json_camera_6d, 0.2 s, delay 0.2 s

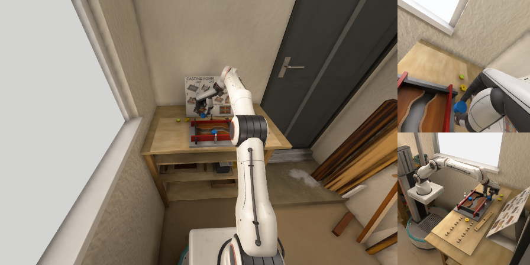R 30 -125 897, 0 75 66, -94 -22 25, 15, tips 21 41 177, 21 90 178, 10 64 89, -14 60 80, -31 59 72. Camera 601, 0 -76 -65
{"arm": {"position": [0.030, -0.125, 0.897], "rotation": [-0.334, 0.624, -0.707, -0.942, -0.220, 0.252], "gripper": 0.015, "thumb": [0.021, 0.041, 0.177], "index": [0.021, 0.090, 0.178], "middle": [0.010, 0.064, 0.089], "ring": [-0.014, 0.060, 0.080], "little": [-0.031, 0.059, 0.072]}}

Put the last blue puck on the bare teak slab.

{"arm": {"position": [0.089, -0.088, 0.866], "rotation": [-0.213, 0.637, -0.741, -0.977, -0.141, 0.159], "gripper": 0.000, "thumb": [0.022, 0.057, 0.173], "index": [0.024, 0.075, 0.174], "middle": [0.010, 0.064, 0.089], "ring": [-0.015, 0.060, 0.080], "little": [-0.031, 0.059, 0.072]}}
